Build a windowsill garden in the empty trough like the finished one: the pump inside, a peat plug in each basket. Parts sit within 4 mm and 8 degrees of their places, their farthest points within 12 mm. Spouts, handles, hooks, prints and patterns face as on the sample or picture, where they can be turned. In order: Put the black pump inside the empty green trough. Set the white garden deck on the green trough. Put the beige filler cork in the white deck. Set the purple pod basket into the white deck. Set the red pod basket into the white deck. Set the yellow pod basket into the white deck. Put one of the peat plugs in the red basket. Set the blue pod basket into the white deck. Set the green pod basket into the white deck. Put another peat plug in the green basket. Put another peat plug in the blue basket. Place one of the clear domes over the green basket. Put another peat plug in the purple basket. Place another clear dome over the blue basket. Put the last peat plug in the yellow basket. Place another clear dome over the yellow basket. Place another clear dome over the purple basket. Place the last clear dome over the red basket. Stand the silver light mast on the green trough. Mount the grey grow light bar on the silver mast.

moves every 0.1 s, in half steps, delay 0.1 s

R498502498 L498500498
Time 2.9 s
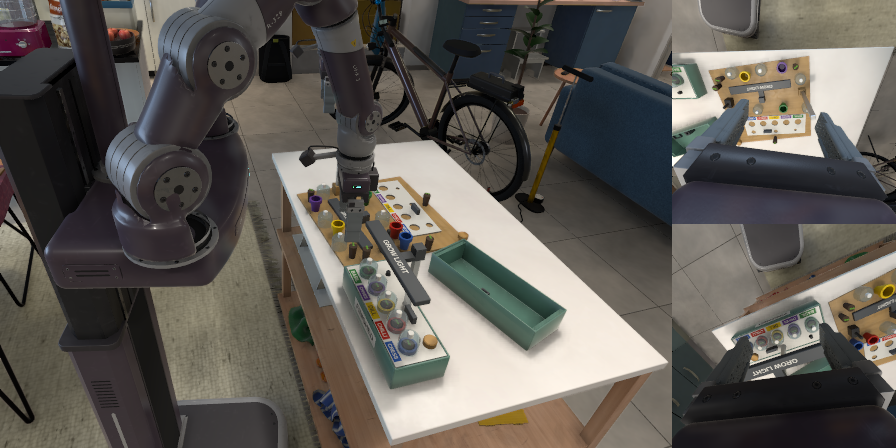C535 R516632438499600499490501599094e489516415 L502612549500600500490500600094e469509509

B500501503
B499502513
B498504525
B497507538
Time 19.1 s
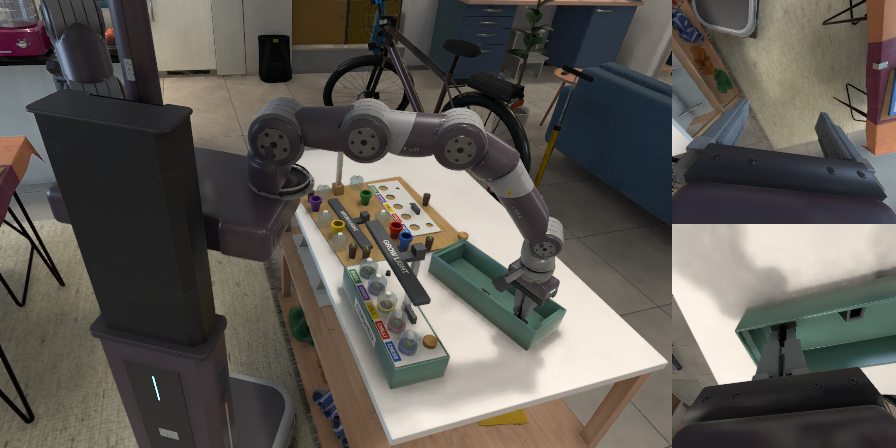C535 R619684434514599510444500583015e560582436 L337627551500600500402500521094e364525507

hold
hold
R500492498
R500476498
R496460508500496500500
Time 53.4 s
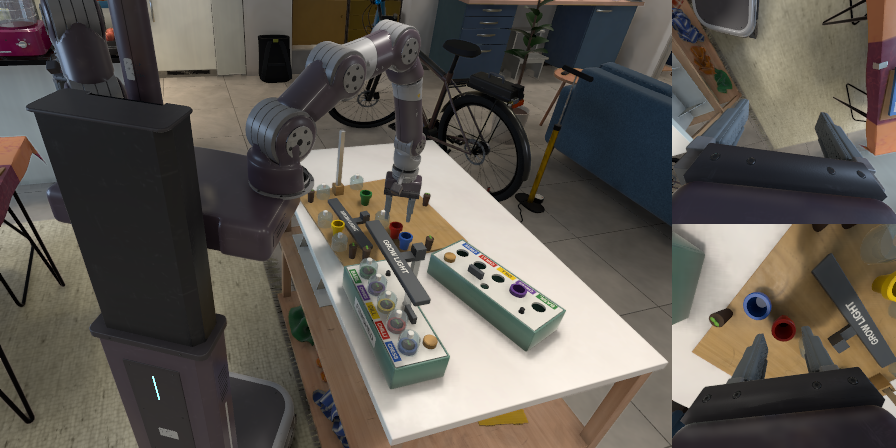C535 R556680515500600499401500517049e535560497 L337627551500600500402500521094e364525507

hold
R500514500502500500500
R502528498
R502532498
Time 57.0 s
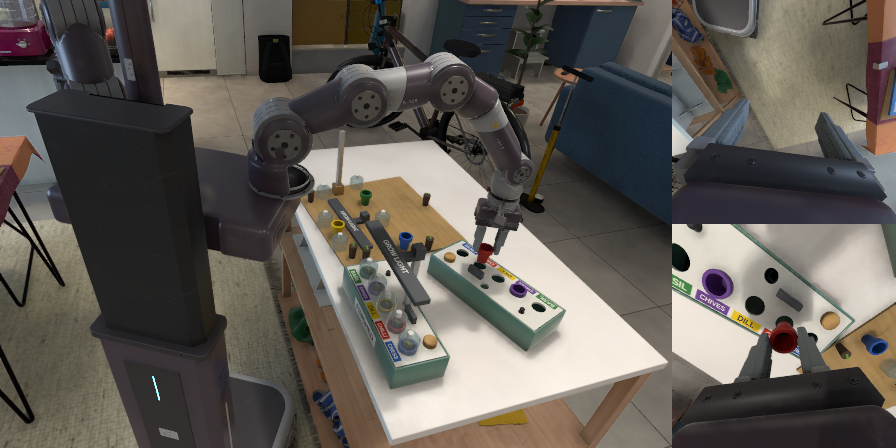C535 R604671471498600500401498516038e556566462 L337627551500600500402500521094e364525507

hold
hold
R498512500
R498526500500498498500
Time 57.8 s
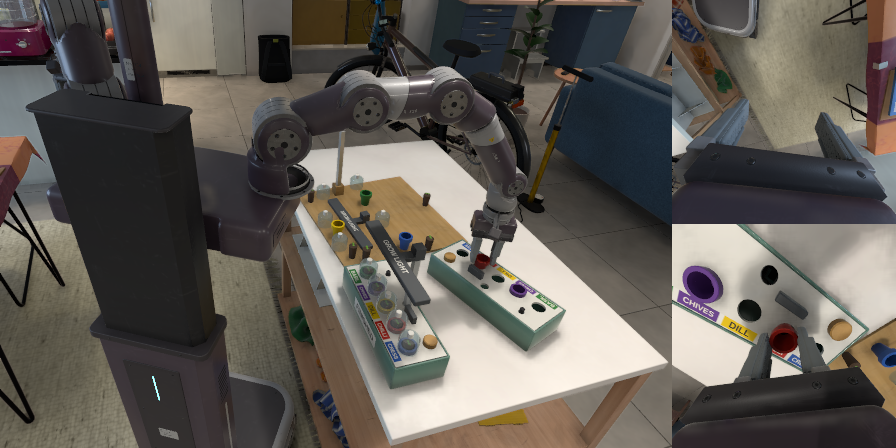C535 R604681472499600499401499515038e558574463 L337627551500600500402500521094e364525507

hold
hold
hold
hold
R500502500500500500511
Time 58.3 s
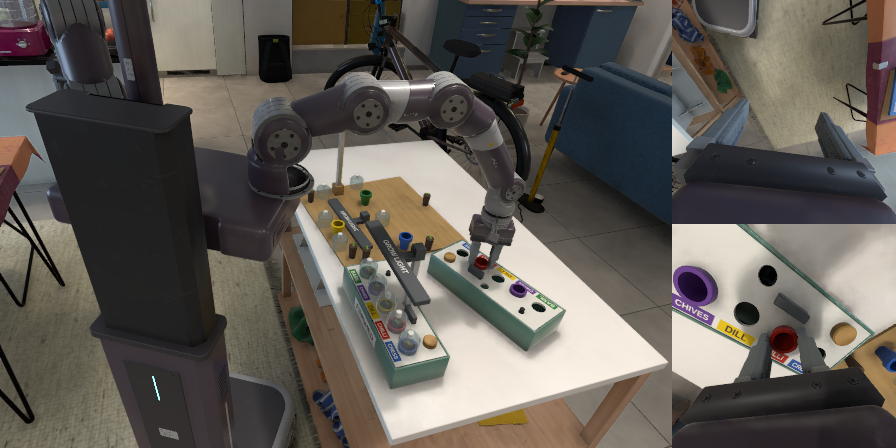C535 R604682472499600500401500515038e558574463 L337627551500600500402500521094e364525507

hold
hold
R498500498
R498498498
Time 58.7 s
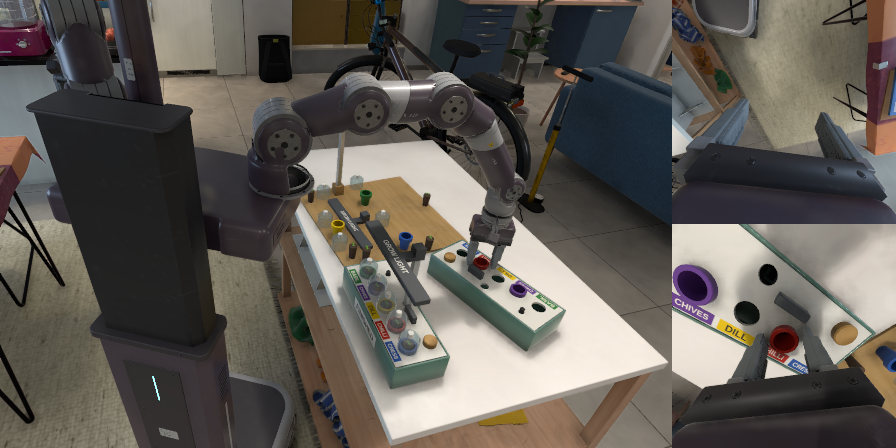C535 R604682472499600499401499515049e558575463 L337627551500600500402500521094e364525507

R498486498
R494472500
R473466511
R445470523496500502500
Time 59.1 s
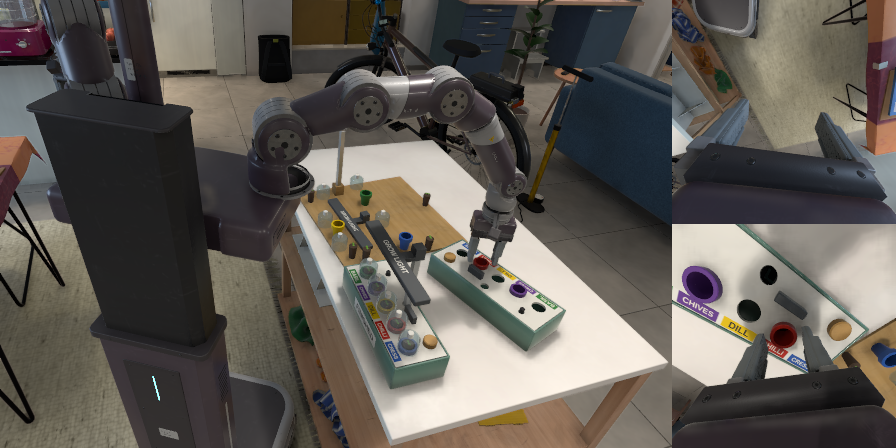C535 R602677473500600500401500515049e556569463 L337627551500600500402500521094e364525507

R414478536494502502500
R393486547492502502500
R383492552492500502500
R381496552492500504500
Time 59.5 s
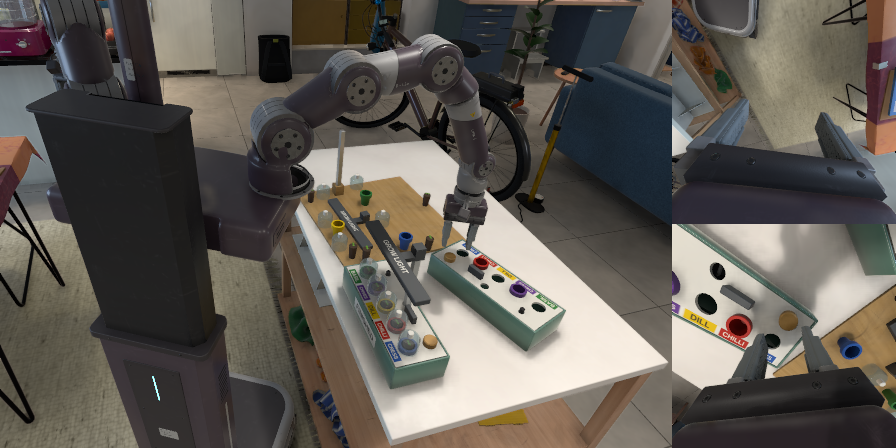C535 R582673482500600494401501516049e548557473 L337627551500600500402500521094e364525507

R381500550490500503500
R381502550490500503500
R381502552490500503500
R381502550490500503500e442480569 Le502500498
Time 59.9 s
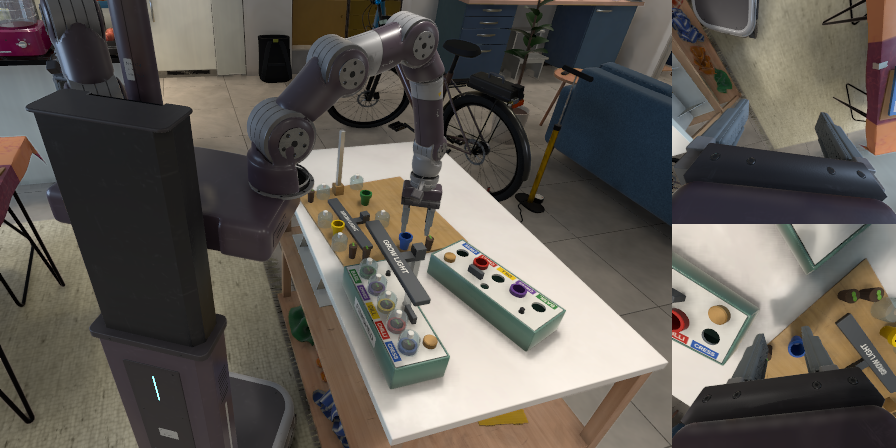C535 R557673493499599486401501516049e537552486 L337627551500600500402500521094e364525507

R381502550492500504500
R379504550492500506500
R381506550492502504500
R383510550492502504500
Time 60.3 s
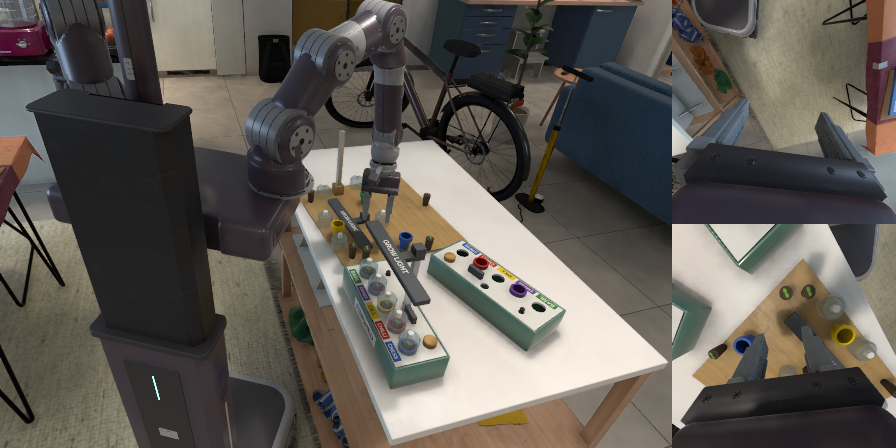C535 R532673504497598479401501516049e522551501 L337627551500600500402500521094e364525507

R396516545494500504500
R414522538496500504500
R449528521
R478532507
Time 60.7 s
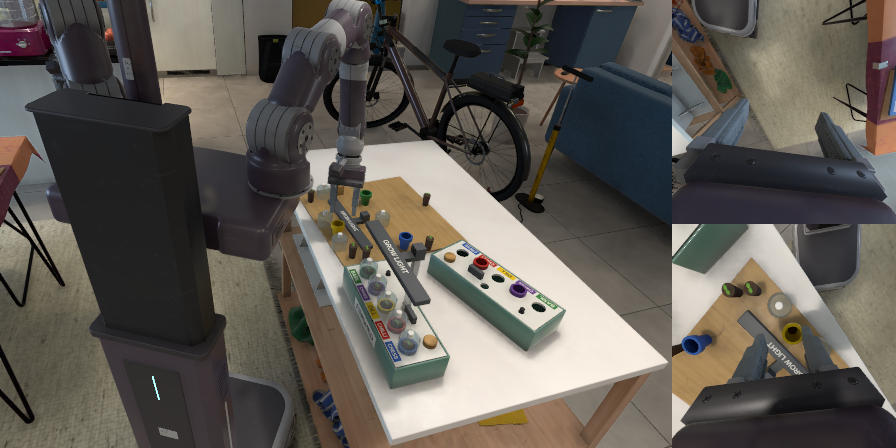C535 R514677512497597475401501516049e510554511 L336627551500600500402500521094e364525507

R496524500500500502500
hold
hold
hold
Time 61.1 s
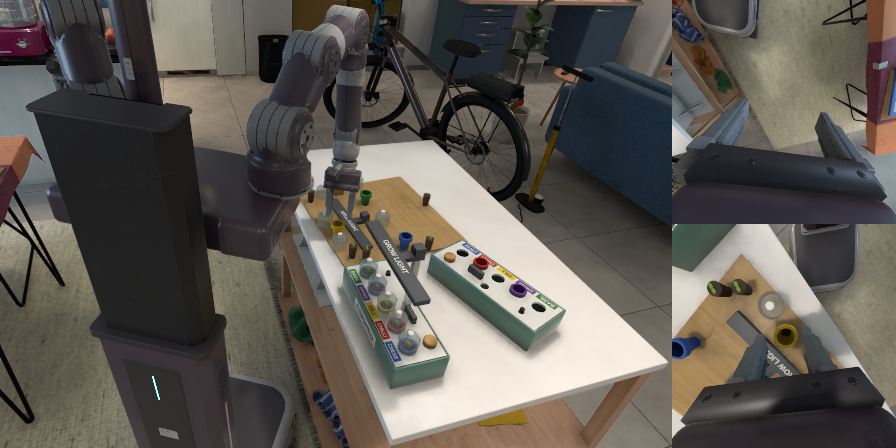C535 R514679512496597475401500516049e510557512 L337627551500600500402500521094e364525507

hold
hold
R502502498
hold
hold
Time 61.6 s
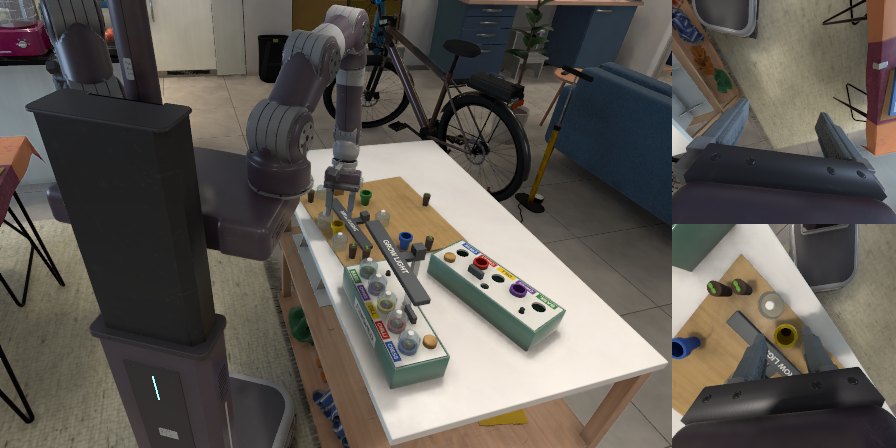C535 R514679512496597475401500516049e510557512 L337627551500600500402500521094e364525507

hold
R502516498
R502530498
R500534498
R500530498
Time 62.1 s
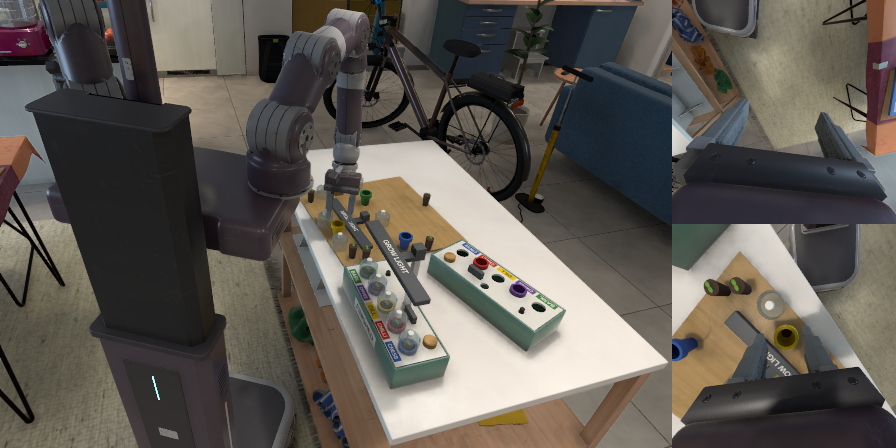C535 R514683512496597475401500516049e511561513 L336627551500600500402500521094e364525507

R500524498
R500516498
R500510498
hold
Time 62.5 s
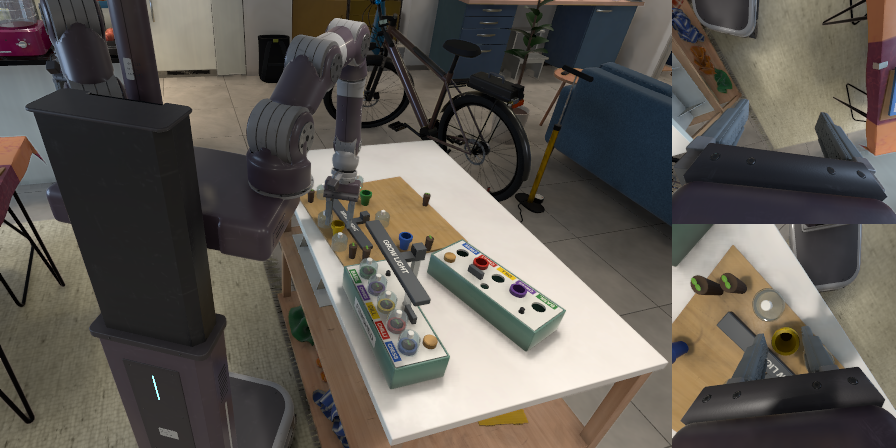C535 R514687512496597475401500516049e511564514 L337627551500600500402500521094e364525507

hold
hold
R502502498500500500487
hold
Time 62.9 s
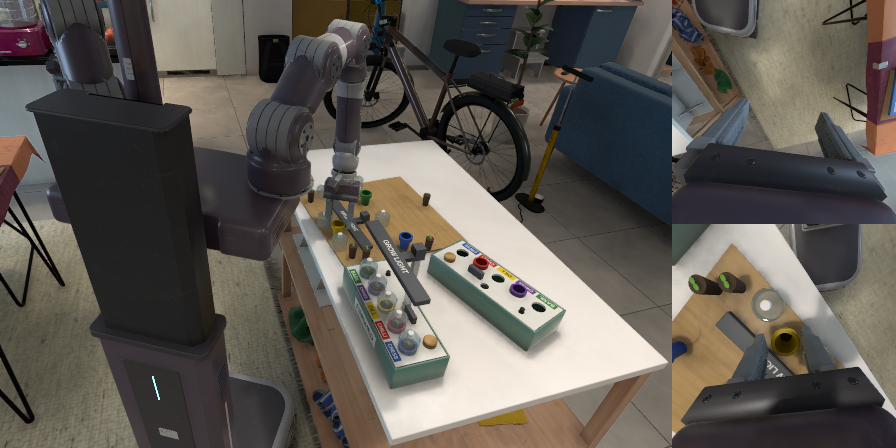C535 R514687512496597475401500516037e511565514 L336627551500600500402500521094e364525507

hold
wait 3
R500492498
R500474498
R508448494
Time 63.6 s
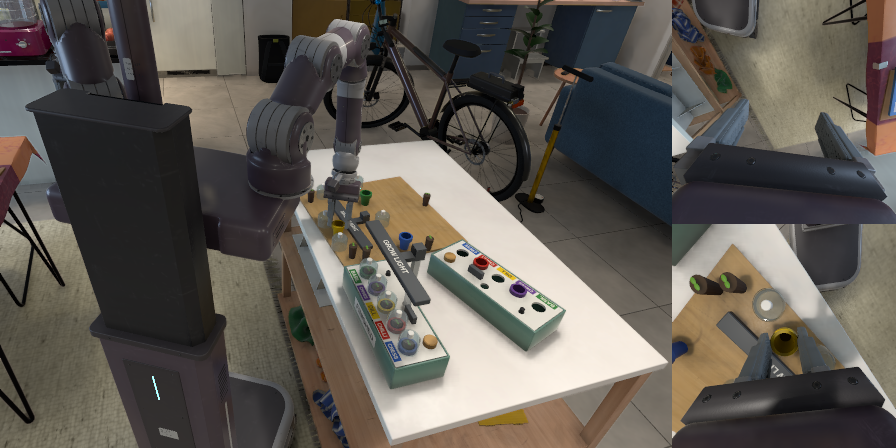C535 R514686512496597475401500516038e511562514 L337627551500600500402500521094e364525507

R523422485500498500500
R550416470500494500500
R580428454500492500500
R601448441500492500500
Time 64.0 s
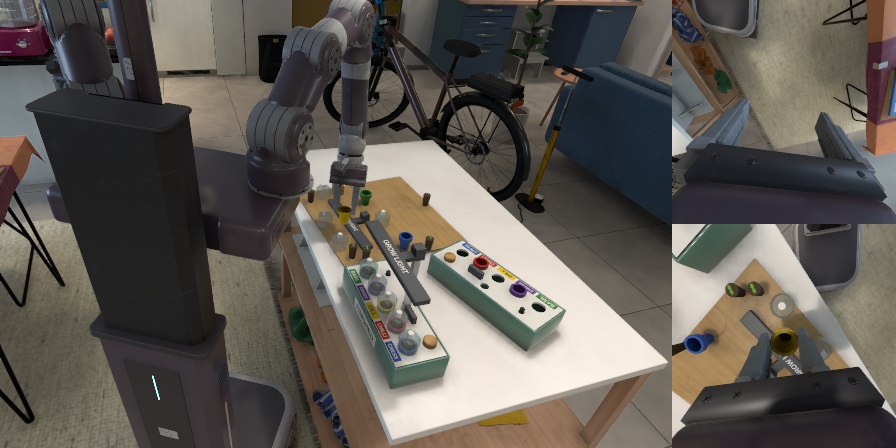C535 R522670509497597476401500513038e515547503 L336627551500600500402500521094e364525507

R613466436498492500500
R618484434498490500500
R620494434498490500500
R620498432498490498500
